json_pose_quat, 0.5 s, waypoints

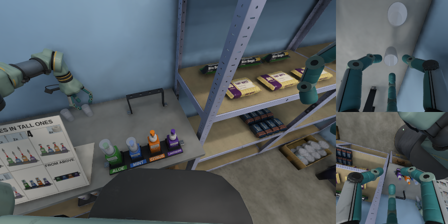R 228 -219 1315, 0 0 -100, -8 100 0, 45, tips 0 -31 147, 26 15 146, -26 15 146. L 583 477 942, 0 0 -100, 51 86 0, 53, tips 0 35 147, 30 -17 147, -30 -17 147. Base. Camera 103 4 1446, 65 2 -76, 4 -100 0
{"right": {"position": [0.228, -0.219, 1.315], "rotation": [0.002, -0.041, 0.999, -0.002], "gripper": 0.045, "thumb": [0.000, -0.031, 0.147], "index": [0.026, 0.015, 0.146], "middle": [-0.026, 0.015, 0.146]}, "left": {"position": [0.583, 0.477, 0.942], "rotation": [0.001, -0.263, -0.965, -0.001], "gripper": 0.053, "thumb": [0.000, 0.035, 0.147], "index": [0.030, -0.017, 0.147], "middle": [-0.030, -0.017, 0.147]}, "base": [0.000, 0.000, 0.000]}

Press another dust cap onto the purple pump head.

{"right": {"rotation": [0.002, -0.041, 0.999, -0.001], "index": [0.026, 0.016, 0.147], "middle": [-0.026, 0.016, 0.147]}, "left": {"position": [0.581, 0.476, 0.913], "gripper": 0.036, "thumb": [0.000, 0.026, 0.145], "index": [0.019, -0.011, 0.144], "middle": [-0.018, -0.011, 0.144]}}
